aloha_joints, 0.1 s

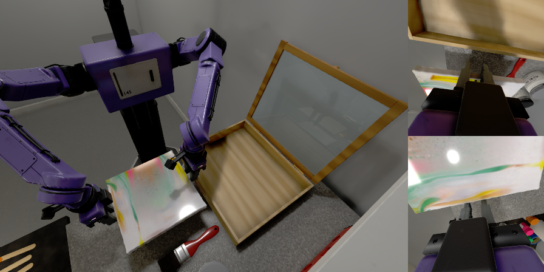R joints 132 38 33 86 -29 -73 -46, 580 -277 113, 9 12 -99, 100 -1 9, 24. L joints 123 2 44 69 122 73 -69, 582 7 113, 5 -11 -99, 100 0 5, 27. Torso joints 777. Camera 864 -139 714, -53 36 -77, 53 85 4
[2.140, 0.037, 0.770, 1.211, 2.138, 1.278, -1.196, 0.29, 2.304, 0.667, 0.585, 1.508, -0.510, -1.271, -0.810, 0.25, 0.777]

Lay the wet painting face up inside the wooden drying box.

[2.176, 0.182, 0.735, 1.299, 2.139, 1.258, -1.279, 0.29, 2.260, 0.528, 0.656, 1.481, -0.453, -1.234, -0.734, 0.25, 0.778]
